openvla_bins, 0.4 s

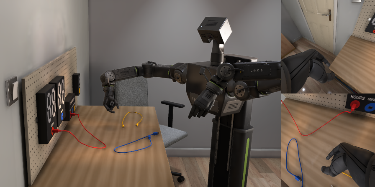R -142 90 1810, 69 66 -30, -68 73 5, 12, tips 12 22 104, 13 57 105, 5 36 63, -8 33 55, -18 33 50. L 200 79 1242, -33 69 64, 50 -44 74, 13, tips 12 -21 104, 13 -57 105, 6 -36 62, -8 -34 55, -18 -32 50. Base. Camera 654, 3 -97 -24

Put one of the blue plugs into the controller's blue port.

149 132 120 120 70 136 38 128 128 128 128 128 128 128 128 128 128 128 128 128 128 128 128 128 128 128 128 128 40 128 128 128 128 128 128 128 128 128 128 128 128 128 128 128 128 128 128
